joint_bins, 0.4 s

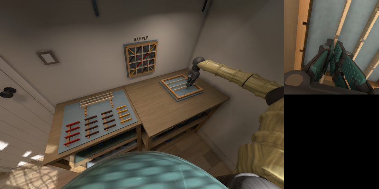R joints 91 63 84 83 89 85 -87, 805 -545 877, 1 -3 -100, 96 29 0, 5. Torso joints 606. Base. Camera 132 -10 1458, 71 -8 -70, -11 -99 0

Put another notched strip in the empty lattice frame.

127 129 127 130 125 125 130 0 128 128 128 128
